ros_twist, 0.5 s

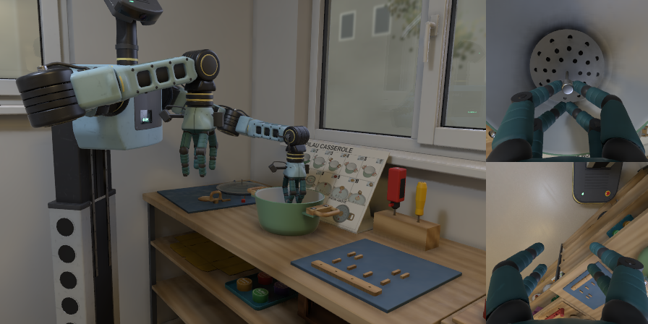R 355 -279 289, 0 0 -100, 0 100 0, 65, tips 19 -41 131, 19 40 131, -19 40 131, -19 -40 131. L 545 208 99, -1 0 -100, -38 92 0, 12, tips 19 14 130, 19 -13 130, -19 -7 130, -19 4 130. Base. Camera 602 -1122 446, -17 97 -16, 98 18 1

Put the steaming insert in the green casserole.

right_twist: {linear: {x: 0.000, y: 0.000, z: 0.000}, angular: {x: 0.00, y: 0.00, z: 0.00}}
right_gripper: {position: 0.065}
right_thumb: {thumb_x: 0.000, thumb_y: 0.000, thumb_z: 0.000}
right_index: {index_x: 0.000, index_y: 0.000, index_z: 0.000}
right_middle: {middle_x: 0.000, middle_y: 0.000, middle_z: 0.000}
right_ring: {ring_x: 0.000, ring_y: 0.000, ring_z: 0.000}
left_twist: {linear: {x: 0.000, y: -0.001, z: -0.003}, angular: {x: 0.00, y: 0.00, z: 0.00}}
left_gripper: {position: 0.000}
left_thumb: {thumb_x: 0.000, thumb_y: 0.023, thumb_z: 0.009}
left_index: {index_x: 0.000, index_y: -0.037, index_z: 0.020}
left_middle: {middle_x: 0.000, middle_y: -0.036, middle_z: 0.022}
left_ring: {ring_x: 0.000, ring_y: 0.037, ring_z: 0.024}
cmd_vel: {linear: {x: 0.000, y: 0.000}, angular: {z: 0.000}}
